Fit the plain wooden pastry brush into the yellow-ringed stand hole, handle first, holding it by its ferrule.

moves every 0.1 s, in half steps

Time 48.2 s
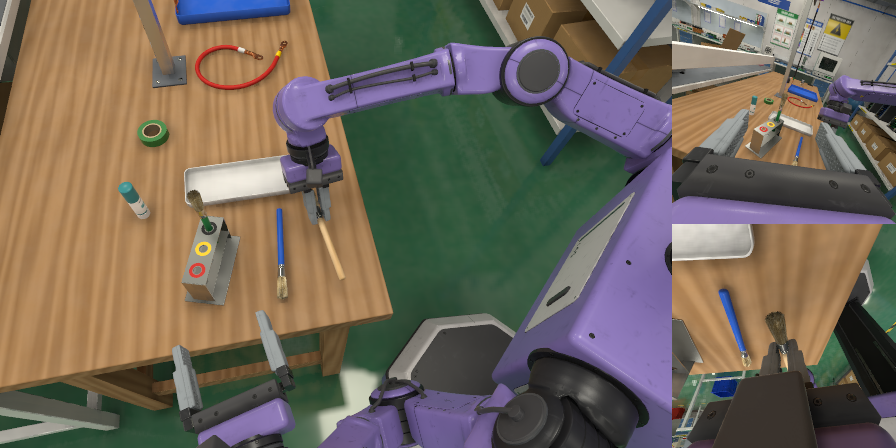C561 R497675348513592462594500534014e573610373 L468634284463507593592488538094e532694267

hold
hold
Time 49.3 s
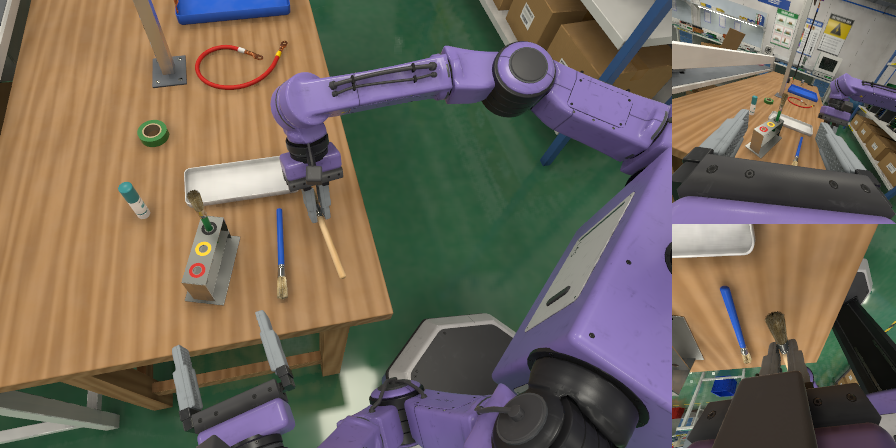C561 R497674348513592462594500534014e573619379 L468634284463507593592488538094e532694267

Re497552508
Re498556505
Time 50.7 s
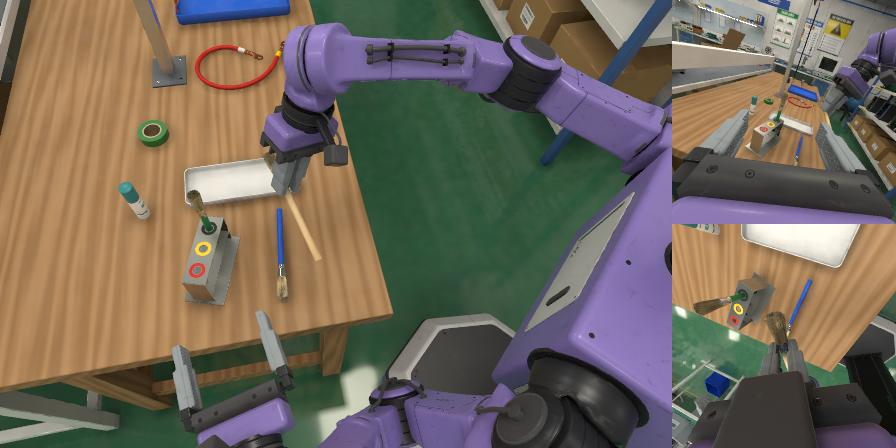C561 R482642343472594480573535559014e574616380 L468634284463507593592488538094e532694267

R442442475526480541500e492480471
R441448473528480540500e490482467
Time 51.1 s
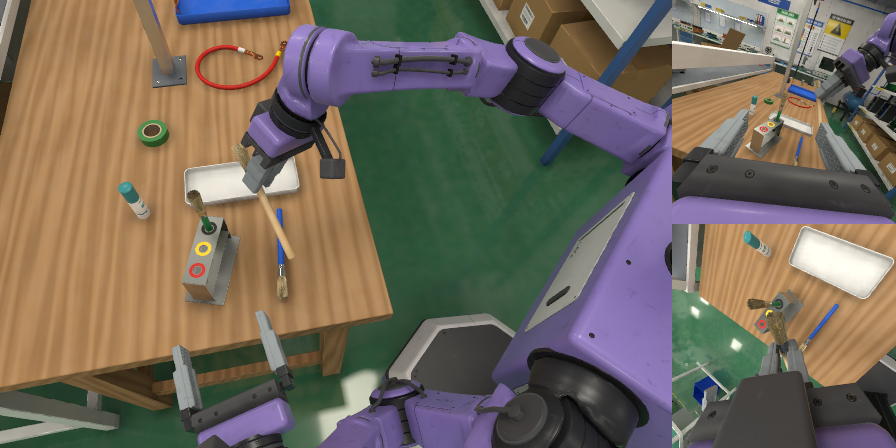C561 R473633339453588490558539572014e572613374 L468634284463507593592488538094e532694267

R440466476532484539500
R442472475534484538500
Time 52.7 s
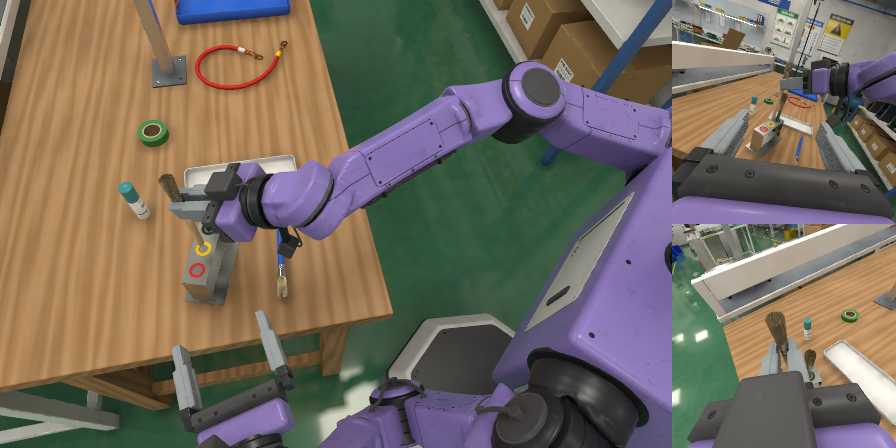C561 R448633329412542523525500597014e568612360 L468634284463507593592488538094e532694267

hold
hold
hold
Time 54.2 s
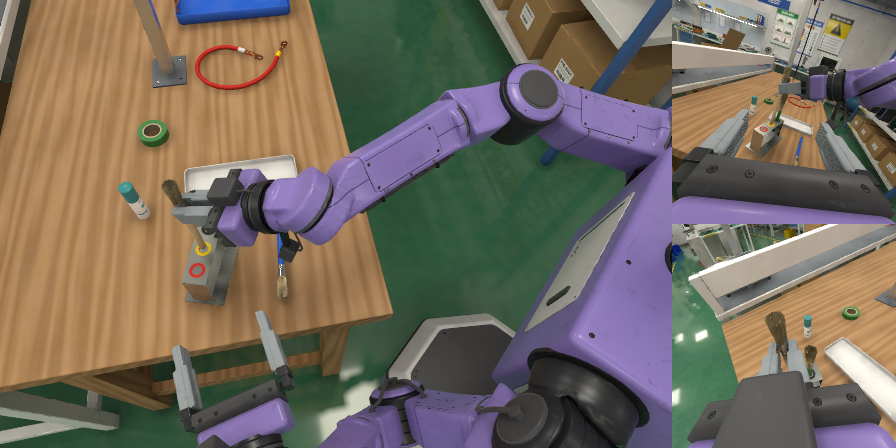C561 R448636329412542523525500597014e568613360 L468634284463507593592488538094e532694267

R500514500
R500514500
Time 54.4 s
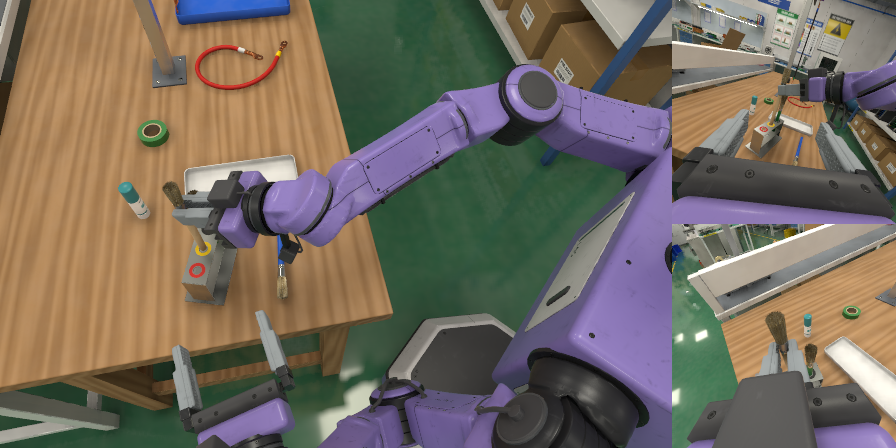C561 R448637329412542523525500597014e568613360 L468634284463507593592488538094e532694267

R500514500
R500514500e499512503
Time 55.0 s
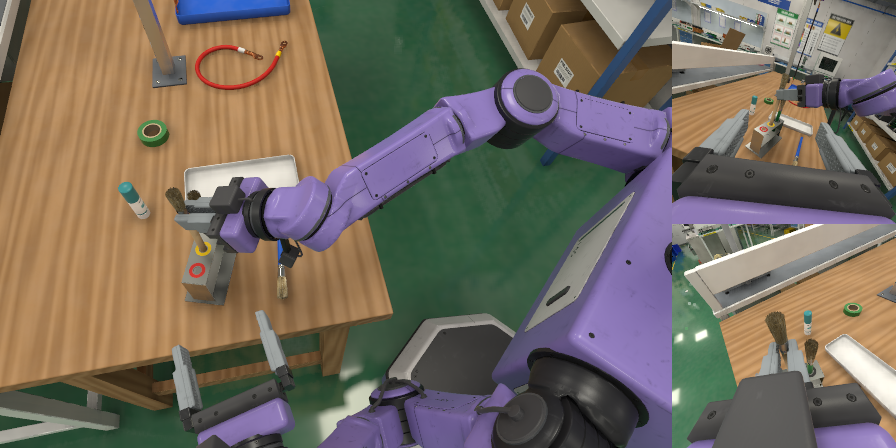C561 R448641329412542523525500597014e568615360 L468634284463507593592488538094e532694267

R503514501
R500514500
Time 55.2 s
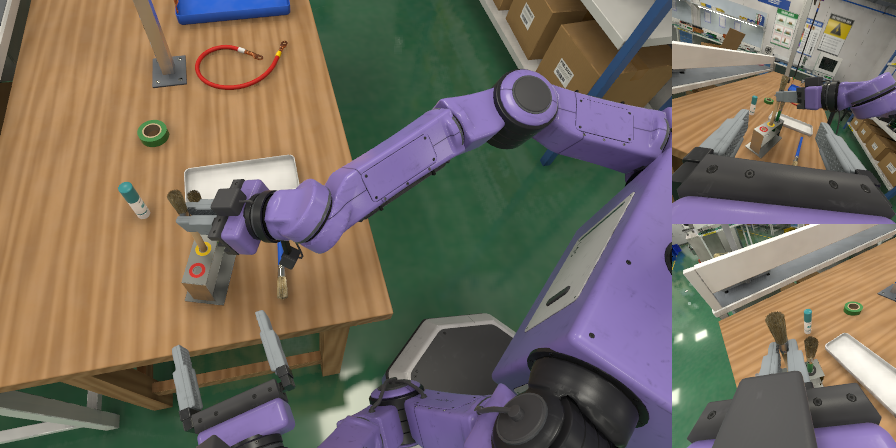C561 R448642329412542523525500597014e568616360 L468634284463507593592488538094e532694267

R500514500
R500514500
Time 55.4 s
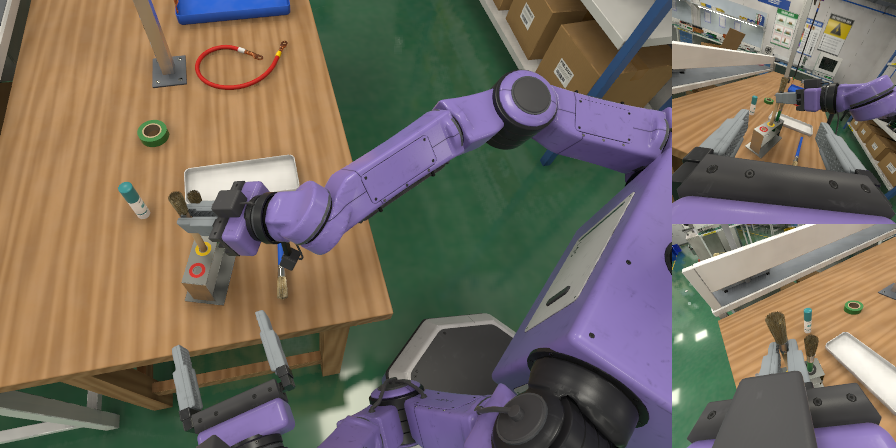C561 R448644329412542523525500597014e568616360 L468634284463507593592488538094e532694267

R502514499
R502514499
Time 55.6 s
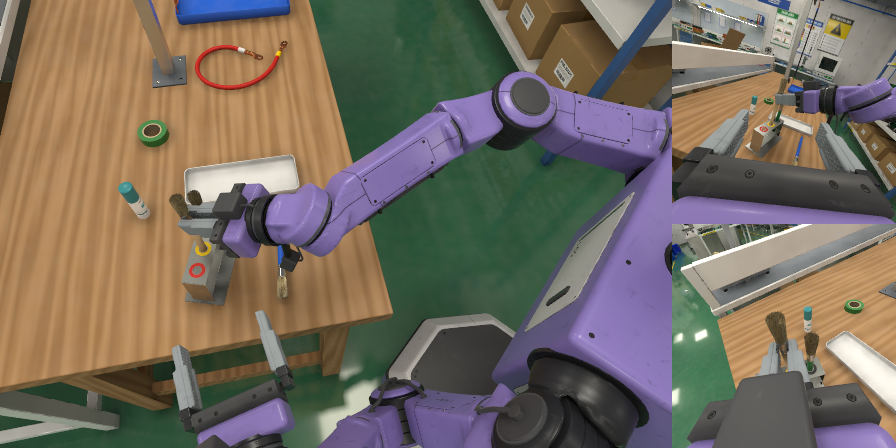C561 R448645329412542523525500597014e568617360 L468634284463507593592488538094e532694267

R501514502
R501514502
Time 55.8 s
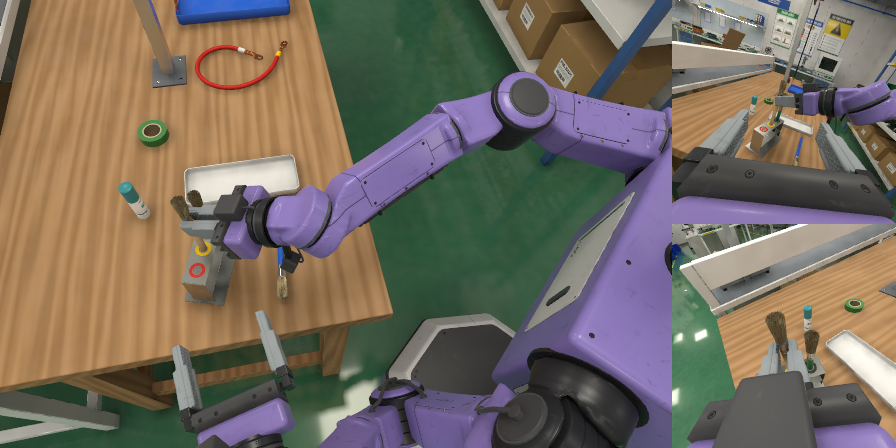C561 R448646329412542523525500597014e568617361 L468634284463507593592488538094e532694267

R500514500
R500516500
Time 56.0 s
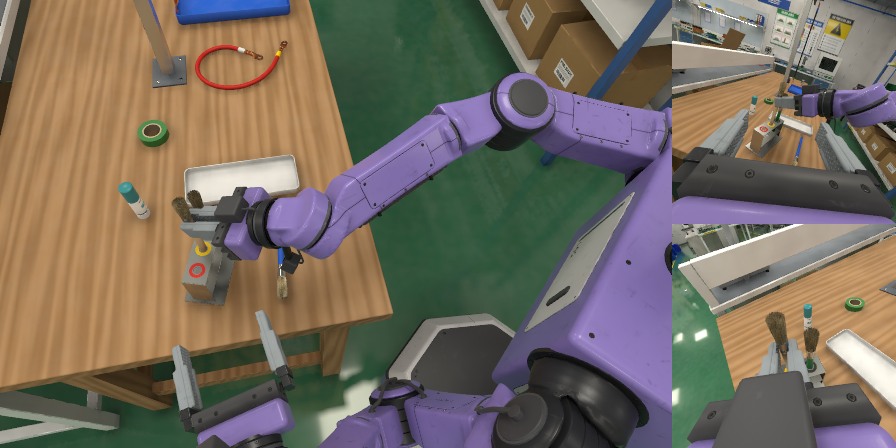C561 R448647329412542523525500597014e567617361 L468634284463507593592488538094e532694267

R500516500
R500514500
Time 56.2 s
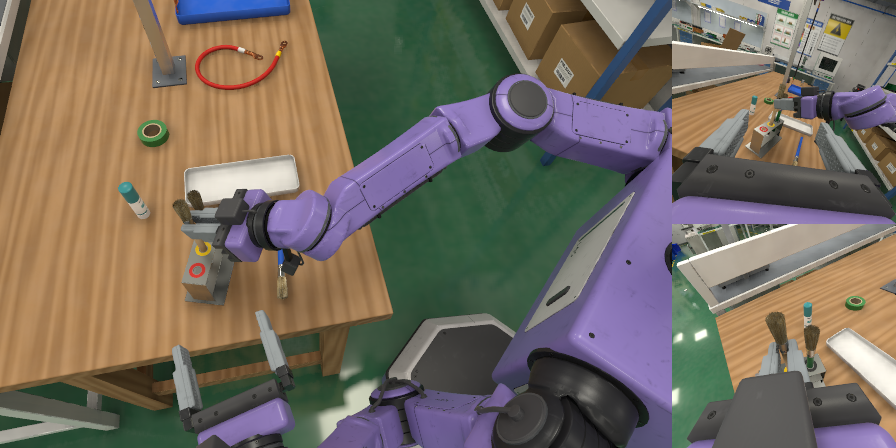C561 R448648329412542523525500597014e567618361 L468634284463507593592488538094e532694267

R500514500
R500514500
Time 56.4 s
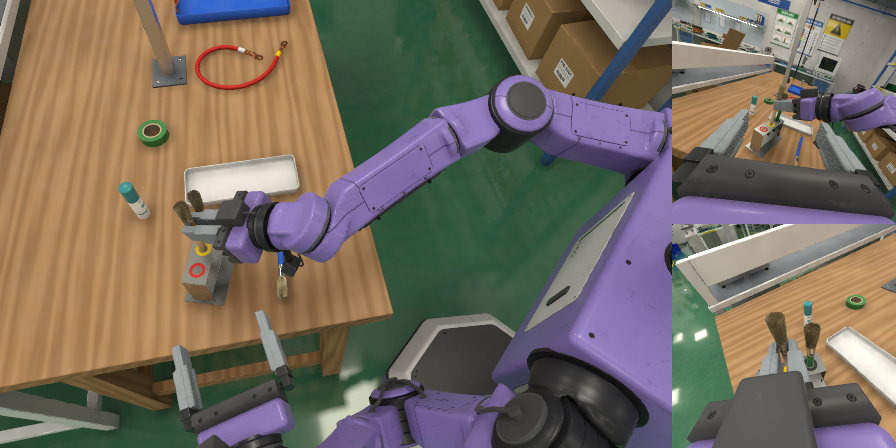C561 R448650329412542523525500597014e567618360 L468634284463507593592488538094e532694267

R501514502
R501514502
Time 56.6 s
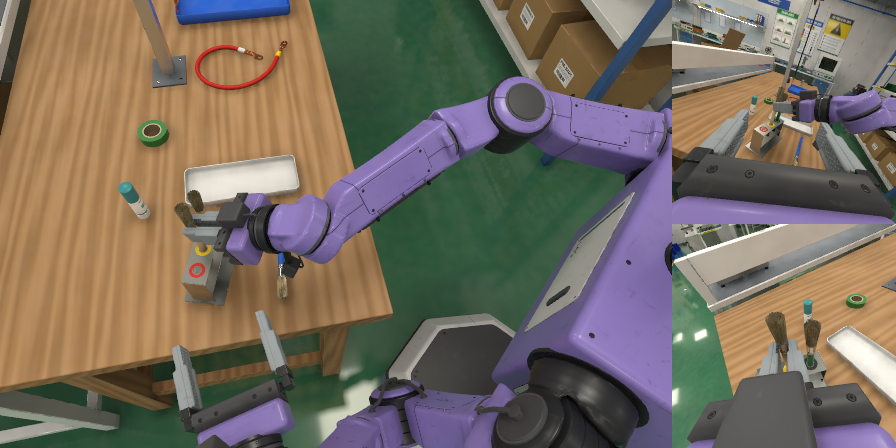C561 R448651329412542523525500597014e567619360 L468634284463507593592488538094e532694267

R502514499
R502514499
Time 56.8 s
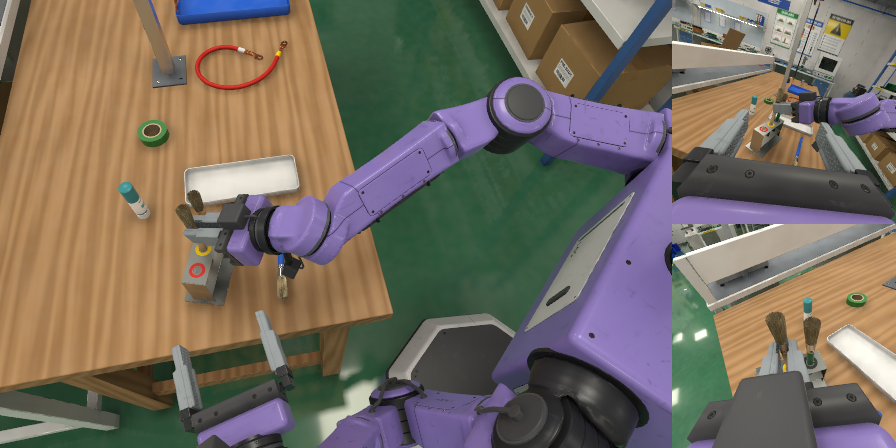C561 R448652329412542523525500597014e567619361 L468634284463507593592488538094e532694267

R500514500e498514501
R500514500
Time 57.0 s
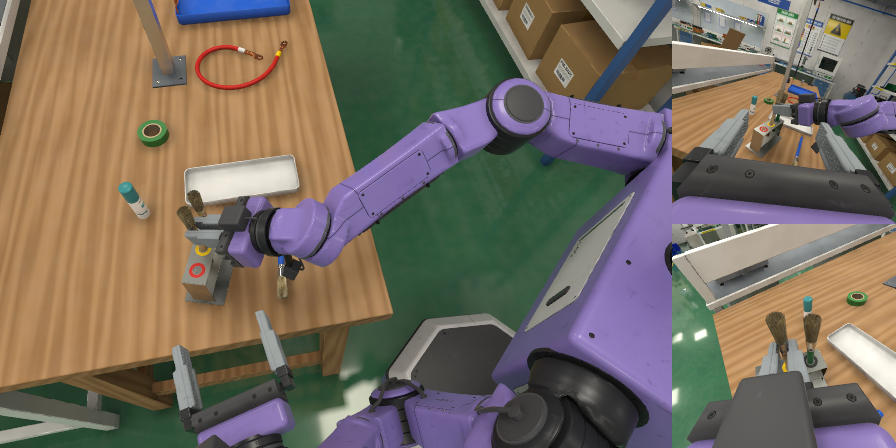C561 R448653329412542523525500597014e567620360 L468634284463507593592488538094e532694267

R501514502
R501514502
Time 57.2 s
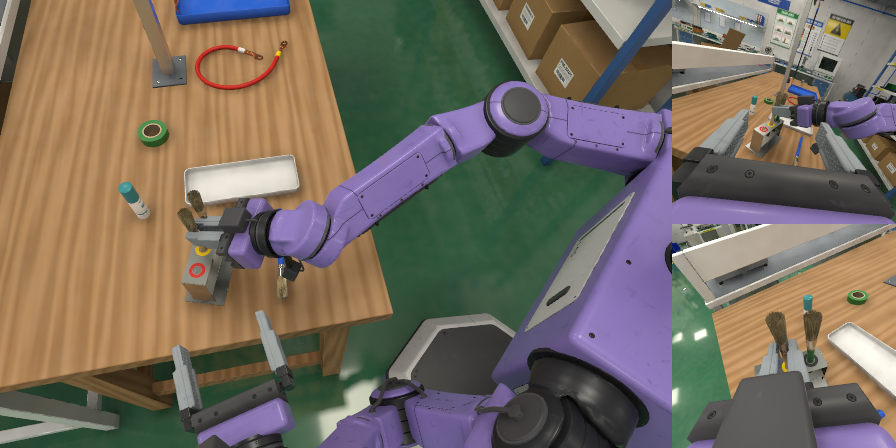C561 R448654329412542523525500597014e567621361 L468634284463507593592488538094e532694267

R500514500
R500514500
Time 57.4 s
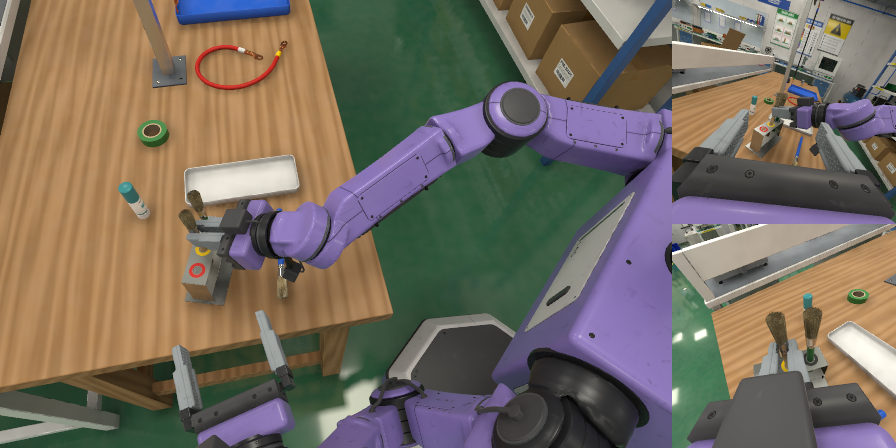C561 R448656329412542523525500597014e567622361 L468634284463507593592488538094e532694267

R500512500
R502510499
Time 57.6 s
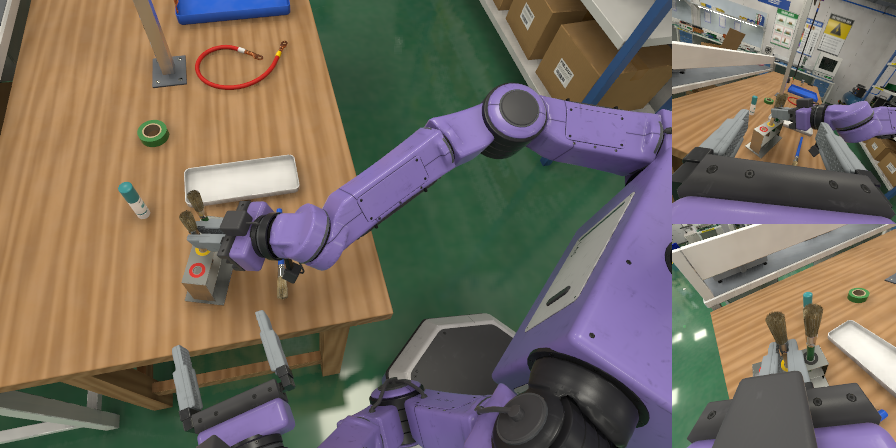C561 R448657329412542523525500597014e567622360 L468634284463507593592488538094e532694267

hold
hold
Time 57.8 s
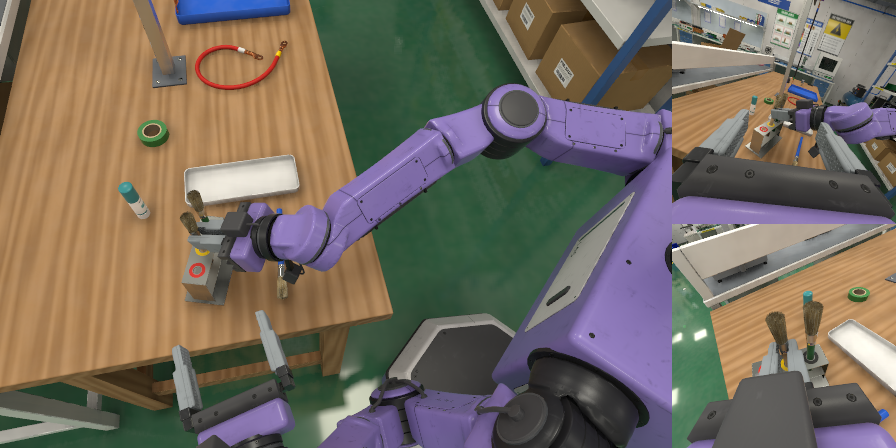C561 R448657329412542523525500597014e567622361 L468634284463507593592488538094e532694267

R500502500
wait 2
R500502500500500500510
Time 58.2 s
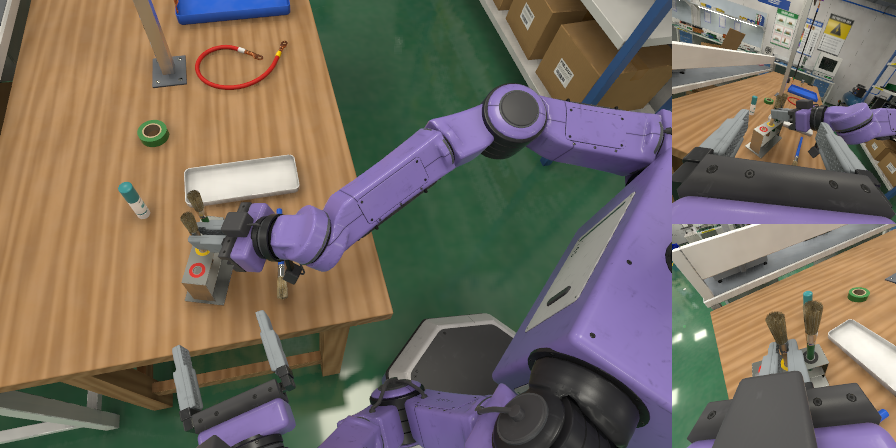C561 R448657329412542523525500597014e567622361 L468634284463507593592488538094e532694267

hold
hold
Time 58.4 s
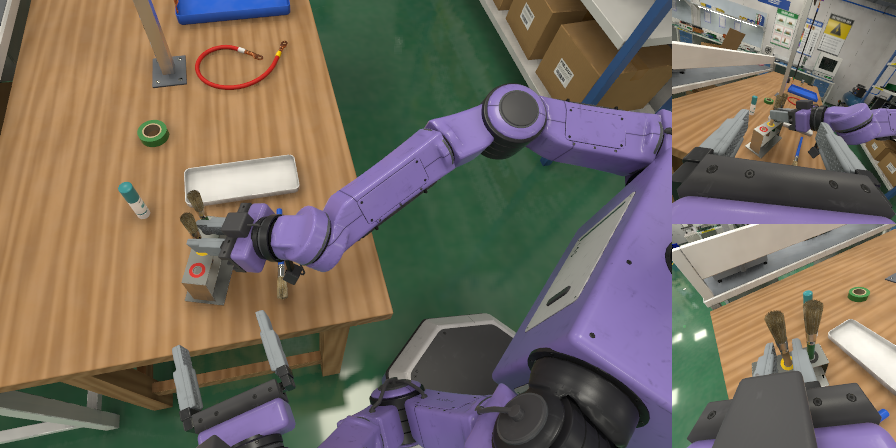C561 R448658329412542523525500597024e567622361 L468634284463507593592488538094e532694267

hold
R503498501
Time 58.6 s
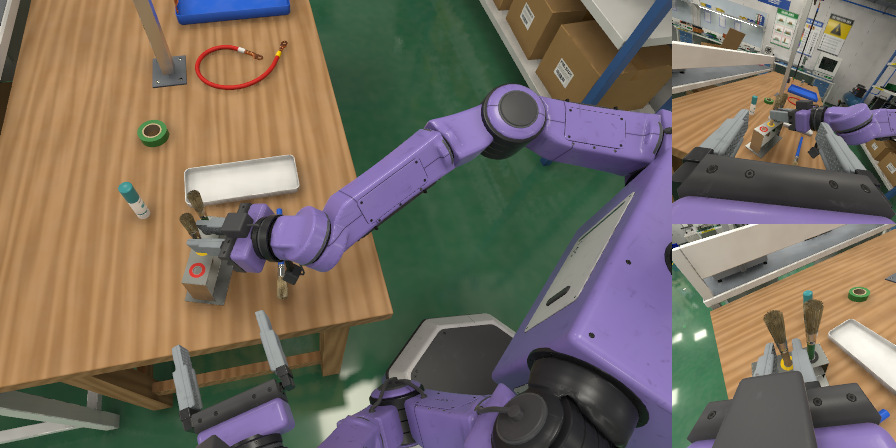C561 R448658329412542523525500597024e567622361 L468634284463507593592488538094e532694267

R512494497
R525486494
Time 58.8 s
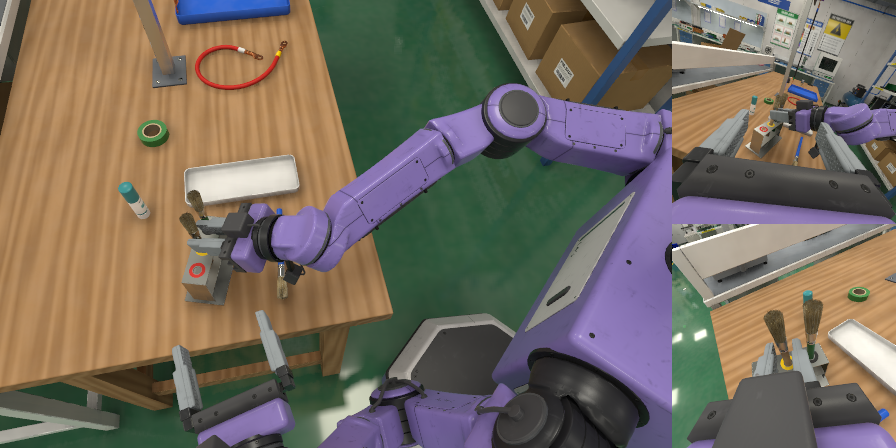C561 R448657329412542523525500597024e567622361 L468634284463507593592488538094e532694267

R547474489
R567460484500500500508
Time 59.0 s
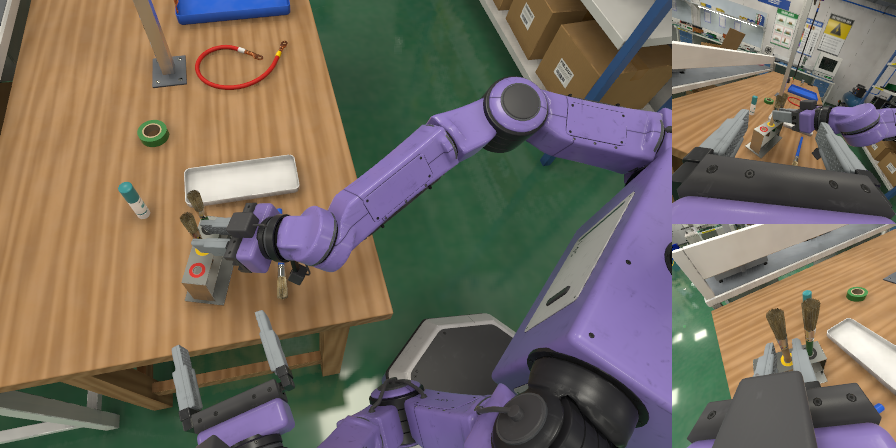C561 R451656328412542523525500597024e568620363 L468634284463507593592488538094e532694267

R579446482e520458552
R583434480500500500525e523456549
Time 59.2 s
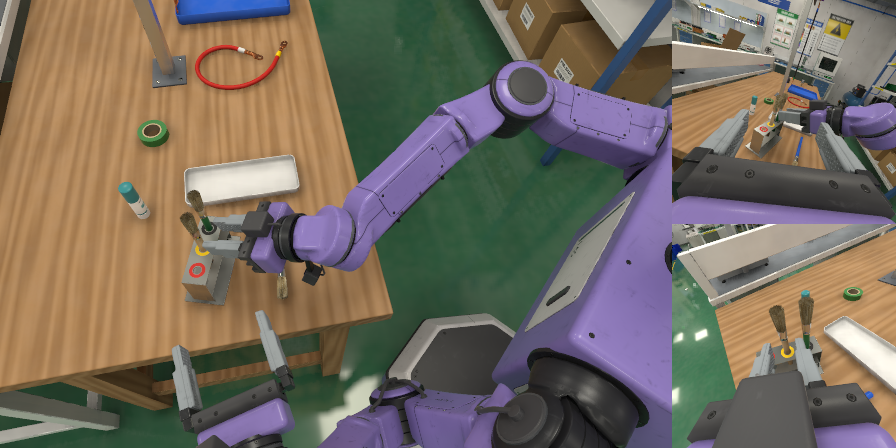C561 R458652327412542523525500597032e569616368 L468634284463507593592488538094e532694267

R575424481e523454538
R563422484e521456528
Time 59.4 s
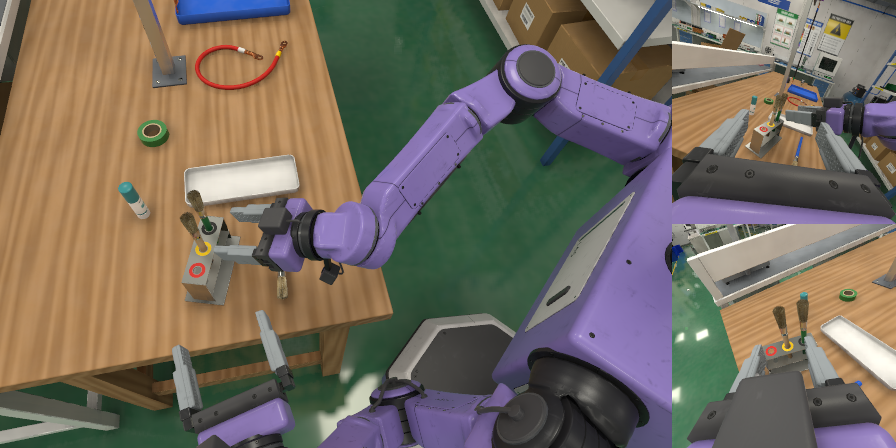C561 R464646325412542522525500597057e571613372 L468634284463507593592488538094e532694267

R545434489499502498503
R527452493
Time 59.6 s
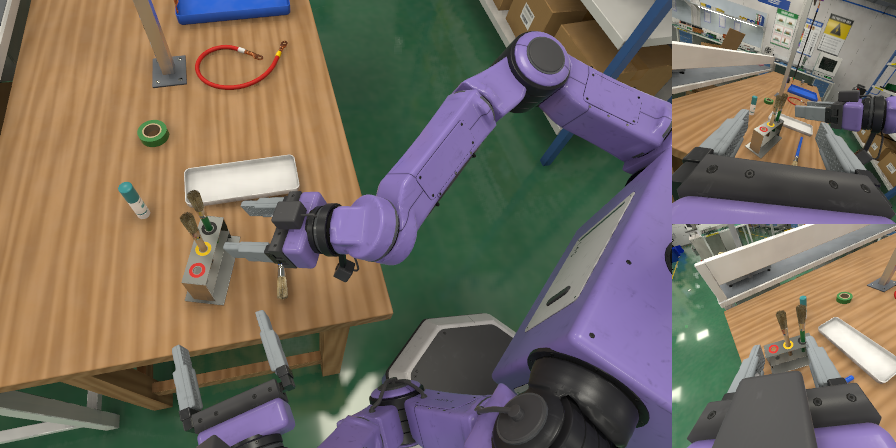C561 R469640324412542522525500597060e573610374 L468634284463507593592488538094e532694267

R514472496
R506488498500500500500
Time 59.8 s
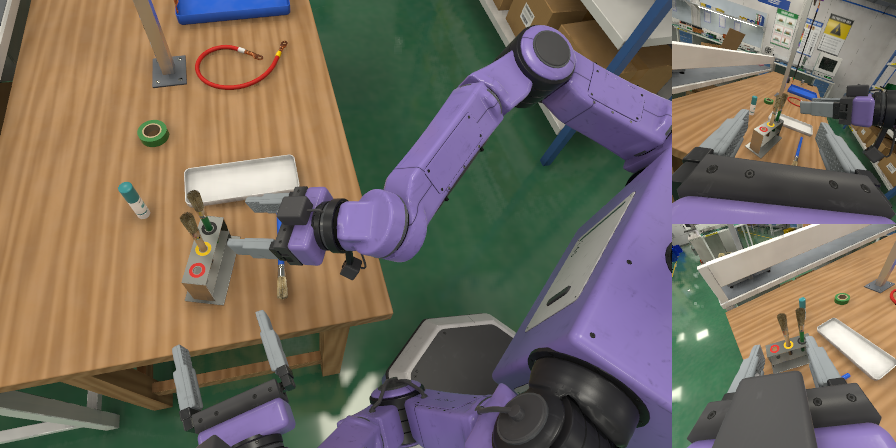C561 R470637323412542523525500597060e573608374 L468634284463507593592488538094e532694267

hold
hold
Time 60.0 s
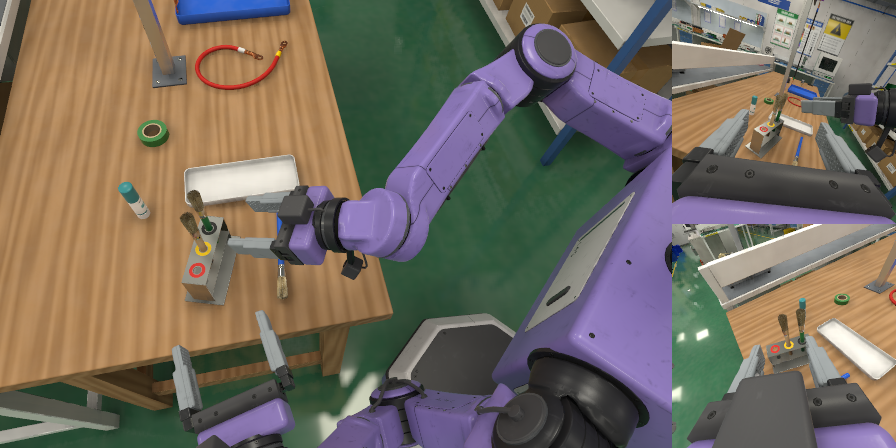C561 R470637323412542523525500597060e574608374 L468634284463507593592488538094e532694267

hold
hold
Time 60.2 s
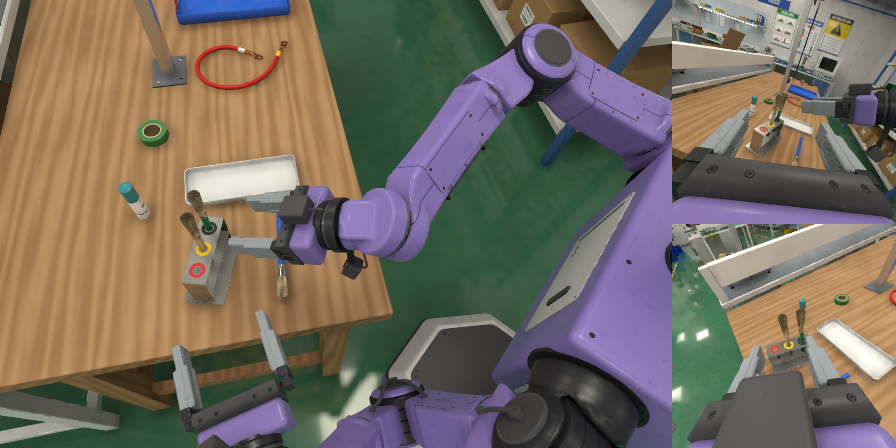C561 R470637323412542523525500597060e574608374 L468634284463507593592488538094e532694267

hold
hold
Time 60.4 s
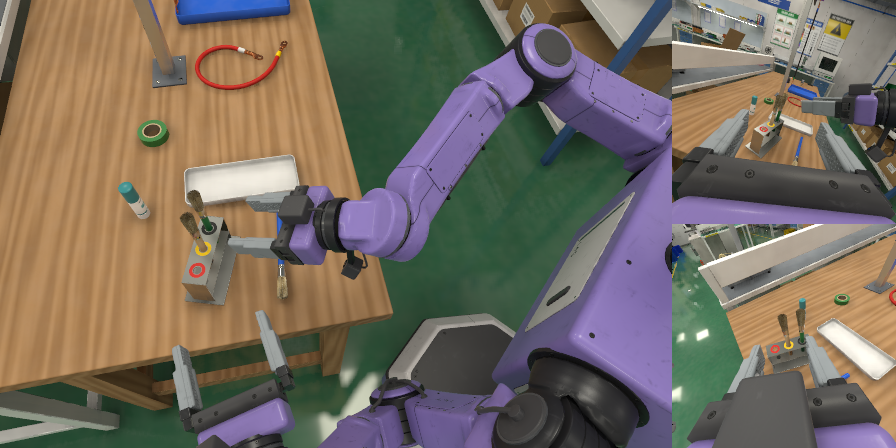C561 R470637323412542523525500597060e574608374 L468634284463507593592488538094e532694267

hold
hold
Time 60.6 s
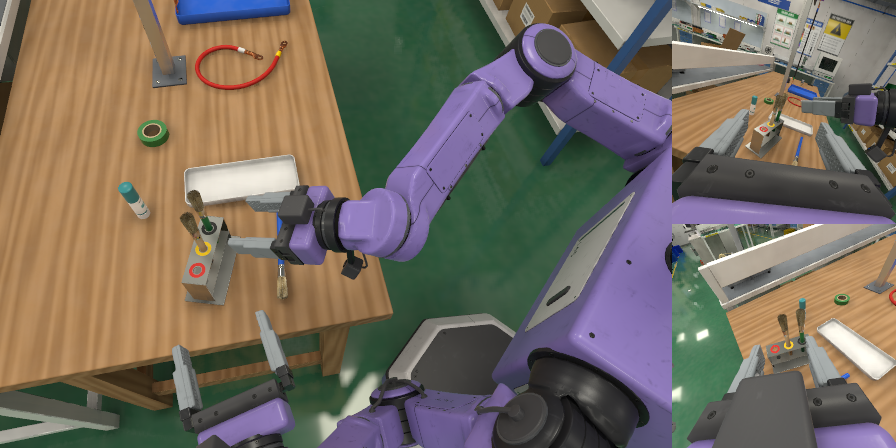C561 R470637323412542523525500597060e574608374 L468634284463507593592488538094e532694267

hold
hold
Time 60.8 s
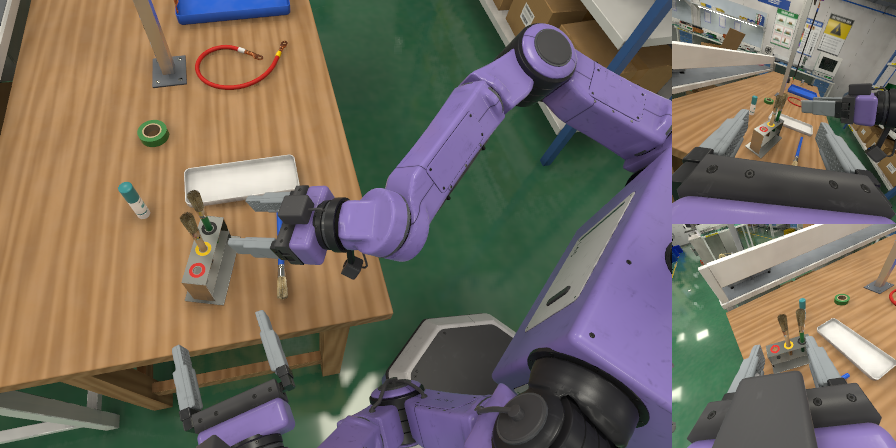C561 R470637323412542523525500597060e574608374 L468634284463507593592488538094e532694267

done
